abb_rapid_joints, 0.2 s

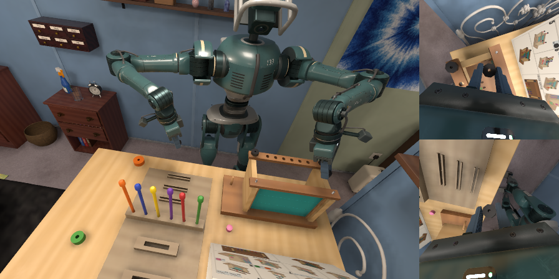R joints 94 87 -94 125 -79 85 110, 325 -324 179, -5 20 -98, -95 -30 -2, 29. L joints 104 26 -98 89 78 -96 -74, 549 153 257, 30 30 -91, 70 -71 -1, 27. Torso joints 507. Base. Camera 869 -304 719, -71 15 -69, 12 99 9
T_ROB_R: MoveAbsJ [94.1,86.5,-94.1,125.1,-78.7,84.8,110.2], vmax, fine, tool0;
T_ROB_R: g_MoveTo 28.7;
T_ROB_L: MoveAbsJ [103.7,25.8,-97.6,88.8,78.5,-96.2,-74.3], vmax, fine, tool0;
T_ROB_L: g_MoveTo 27.0;
Set_torso [507.1];
Set_base [0.0,0.0,0.0];

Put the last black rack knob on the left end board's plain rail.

T_ROB_R: MoveAbsJ [93.6,82.2,-93.0,122.4,-76.6,83.3,99.7], vmax, fine, tool0;
T_ROB_R: g_MoveTo 0.0;
T_ROB_L: MoveAbsJ [102.3,24.5,-98.1,84.9,77.3,-94.7,-76.0], vmax, fine, tool0;
T_ROB_L: g_MoveTo 0.4;
Set_base [0.0,-0.1,0.0];
